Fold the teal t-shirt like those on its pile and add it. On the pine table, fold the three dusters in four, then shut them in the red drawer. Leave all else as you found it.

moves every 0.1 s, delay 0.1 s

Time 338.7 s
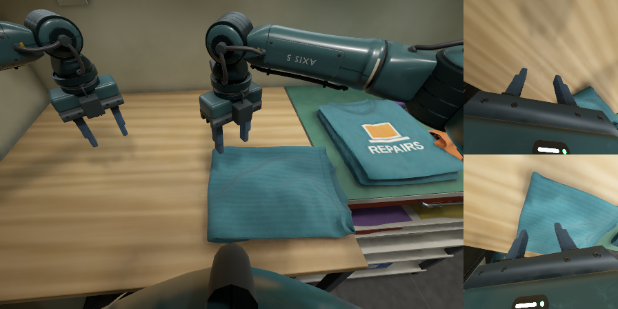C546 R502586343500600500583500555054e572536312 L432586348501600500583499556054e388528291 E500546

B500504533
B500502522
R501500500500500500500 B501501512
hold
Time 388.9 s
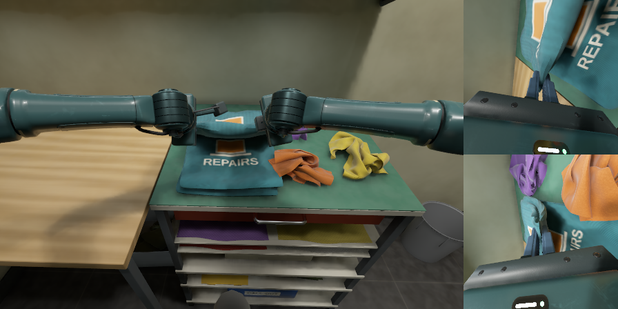C540 R527585381500565576519575436008e592540305 L474585381500565576500576435008e409534306 E500540

R501514484498501501500 L500514483499500500500
R500514483498501501500 L500514483
R500514483499502501500 L500514484499500500500
R500514484499502501500e504505498 L500514484498500500500
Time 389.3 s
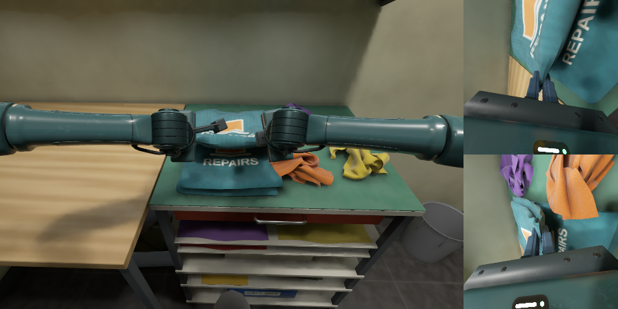C540 R527591374500566575516574434008e595544304 L474591374500566575500575434008e407537305 E500540

R500513485499501501500e504504498 L500513484
R500510488e503506498 L500510488
R500506493499500501500e502508498 L500505493
R500503497 L500503496
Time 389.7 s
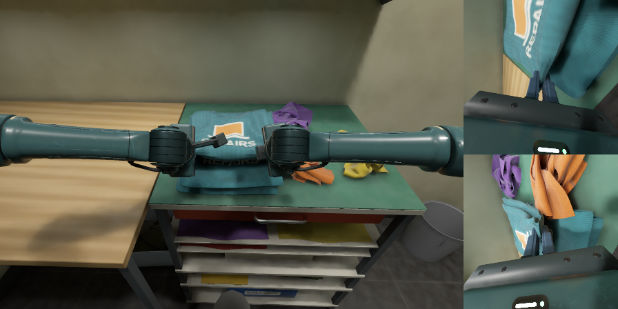C540 R527596368500567574514574434008e596546303 L474596368500567575500575433008e406539304 E500540

R500501499
hold
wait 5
R499501498 L500501498499500500500
R499502496 L499503495
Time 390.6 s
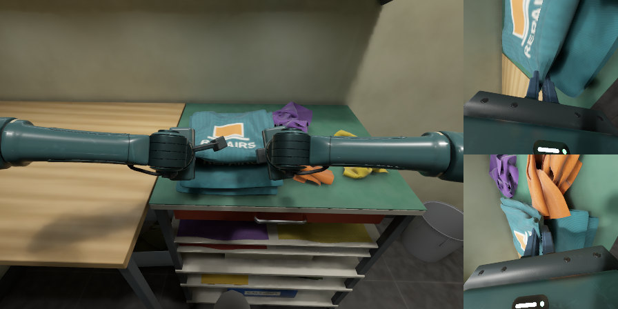C540 R527597367500567574514573433008e596547303 L474597367500567574500574433008e405539304 E500540

R500505492499499499500 L499506492499500500500
R500507489498499498500 L499508490498500500500
R500508488498499498500 L500508488497500500500
R499509488498498498500 L500508487e499499500
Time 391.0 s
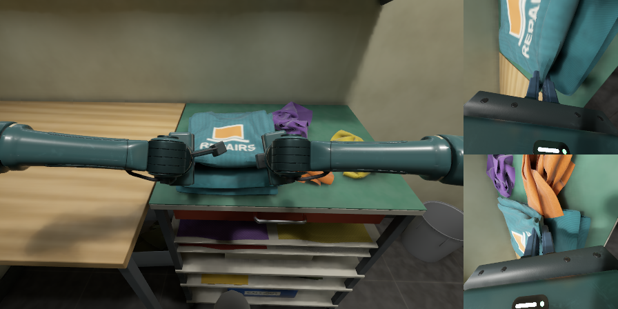C540 R527599364500568573516572433008e597548303 L474599364500568573500573432008e405540304 E500540

R500509488498498498500 L499508487498500500500
R500508488498499498500e502508498 L500508488498500500500
R500506491e500511498 L500506491498500500500
R500504494499499499500e500509498 L500504495498500500500
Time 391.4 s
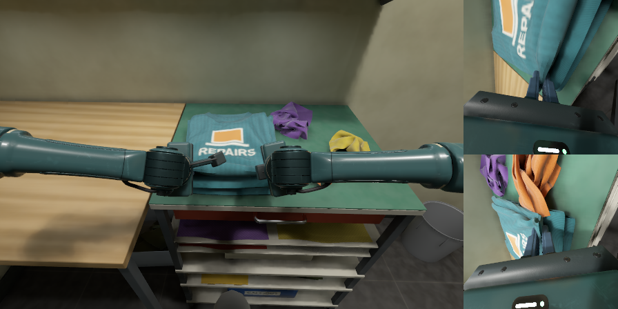C540 R526602358500570571519570431008e597550302 L473602358500570572500572430008e404541303 E500540

L500503497
hold
R499502499
hold
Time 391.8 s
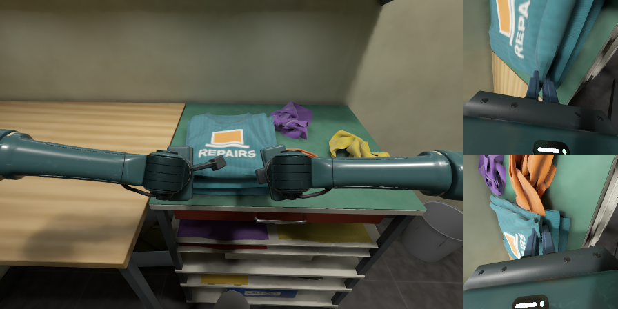C540 R526603357500570571520570431008e598553301 L474603357500570571500571430008e404541303 E500540

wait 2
R500501499499500500504 L500501500499500500504
R500501500
R500501500499500500510 L500500500500500500510
R500500501499500500503 L500499501
R500499501 L500498502
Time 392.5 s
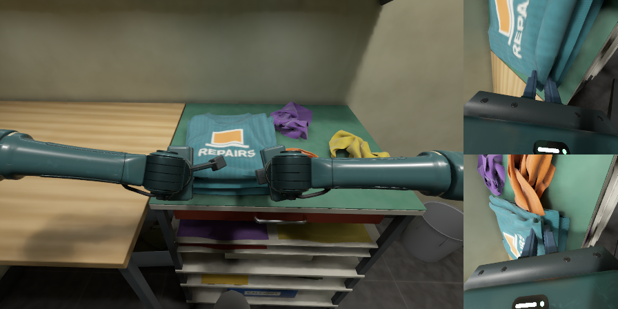C540 R526603357500570571520570431017e598553301 L474603357500571571500571429019e404541303 E500540

R500497502500500500506 L500497502
R500497501500500500515 L500497501500500500507
R500497500
R500497498500500500507 L500498498
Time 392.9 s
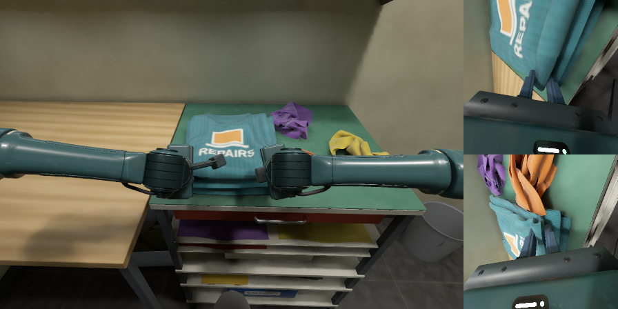C540 R526603357500571571520569431022e597552301 L474603358500571571500571429026e404541303 E500540

R500498488 L500497488
R500497478 L500496478500500500505
R500493476 L500493476
R501489479500500500504 L500489479
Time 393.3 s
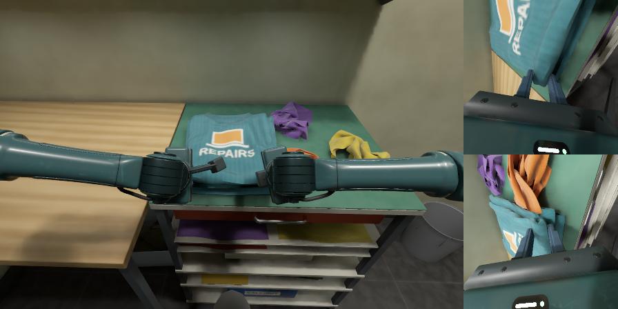C540 R526601352500571571520569431029e599553301 L474601352500571571500571429031e403541303 E500540

R501483485e502489500 L500483484
R501478490499499499500 L499479489499499499504
R502481492495496497500 L497481492495494497500
R504485493491493495503 L496484493491490495500
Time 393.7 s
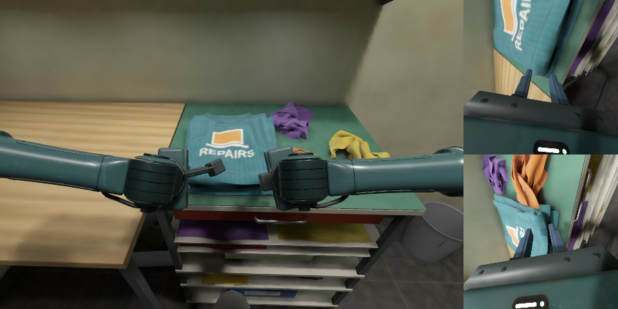C540 R527594345500571570521569431033e600549300 L473594345500571571501571429035e401538301 E500540

R507487494489491494500 L495486494489489493500
R510487493489491494500 L492487494489489493503
R514488493489491495500 L489488495490489494500
R517488494489491495504 L487489495490489493500
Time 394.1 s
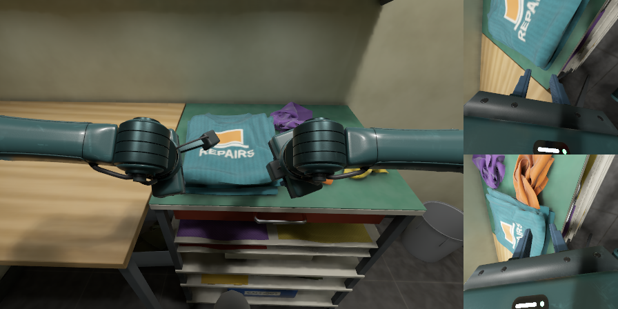C540 R530588342498581559536556425036e604542298 L471588342497581559519558421038e399534300 E500540

R520490494489491494500 L485490495490489493500e489493490
R523491494490491494500 L482490496489489493503
R526492495490491495500 L481492497489489493500
R529493495489491495503 L479493497490489494500
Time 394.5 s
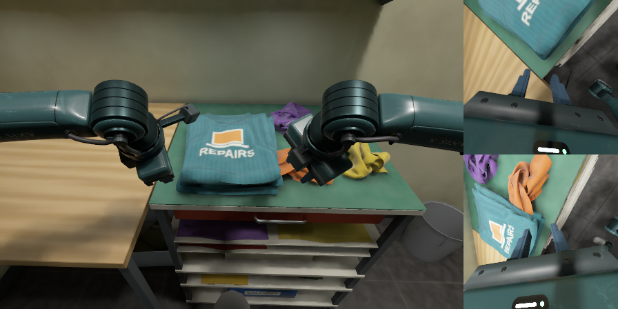C540 R538583339498589545551540423040e610538293 L464583340497590544538542418041e394531295 E500540

R532494495489491494500e515492484 L477495498490489494500
R532497495490492495500 L477497499490489494503
R525499496492494496500 L481499499492492495500
R516500498495496497500 L488500499495495497500
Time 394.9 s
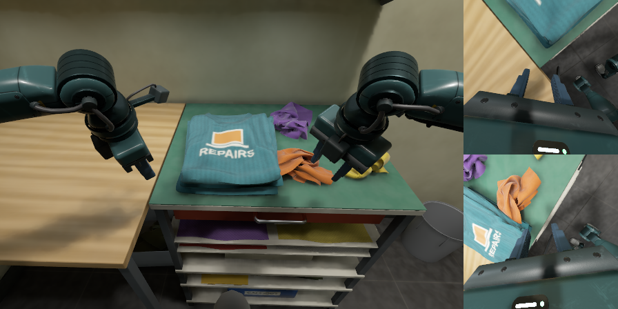C540 R552581336500595530563523426043e617535286 L454580339500596530556525421044e387532289 E500540

R507499499 L494500500
hold
hold
hold
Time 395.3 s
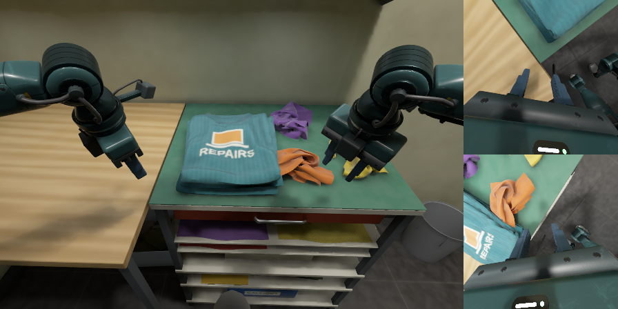C540 R556580336501597526566518427043e619535284 L451580338502597525560519422044e385532287 E500540

R501501502499498500500
R502501504499495499500
R503502507498490499500
R505503510497486499500
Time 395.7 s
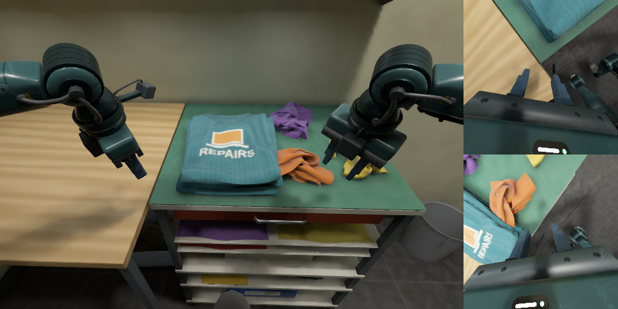C540 R557581337501597525571517431043e619535284 L451580338501597525560520422044e385532287 E500540

R506505512497484499500
R505506512497484499500
R505508513498484499500
R506509514498484499500
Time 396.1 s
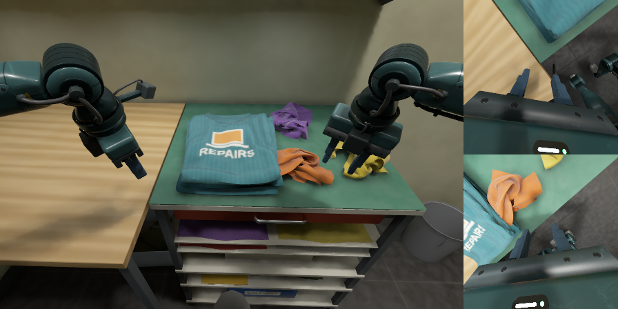C540 R559583342497598520585513450043e618536285 L451580338501597525560520422044e385532287 E500540

R507510514497484499500
R506511514497485500503
R507512516497485499500
R507512516498484499500
